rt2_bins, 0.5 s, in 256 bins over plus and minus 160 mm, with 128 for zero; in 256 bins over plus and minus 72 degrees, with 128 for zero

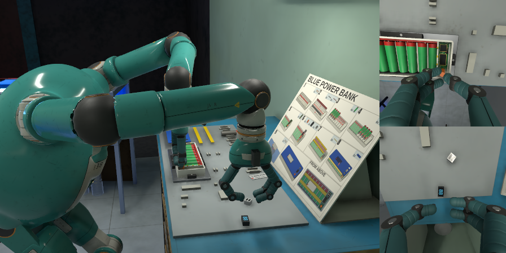R 584 -343 70, 0 -1 -100, 98 19 0, 22, tips 0 -19 129, 12 20 130, -12 20 130. L 411 -116 61, 0 0 -100, 20 -98 0, 0, tips 0 10 145, 12 -10 147, -12 -5 145. Base. Camera 512 -1047 481, -7 94 -32, 100 7 -2

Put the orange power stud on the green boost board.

0 124 137 101 129 128 128 217 128 127 128 128 127 128 128 127 128 128 128 126 128 128 128 255 128 128 128 128 128 128 128 128 128 128 128 128
